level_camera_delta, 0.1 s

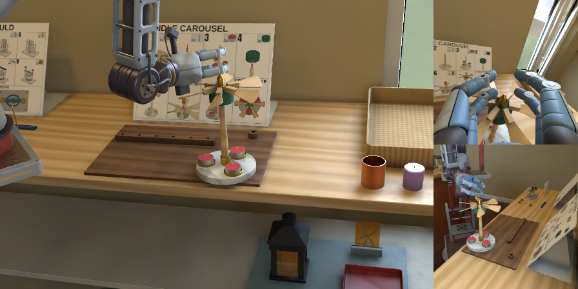R -36 430 1263, 60 14 79, 79 -24 -56, 30, tips 18 -23 147, 18 23 146, -18 23 146, -18 -23 147. Base. Camera 731, -3 45 89, 100 7 0

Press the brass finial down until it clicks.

R497489503468495487499t500500500i500500500m500500500r500500500 B500500500
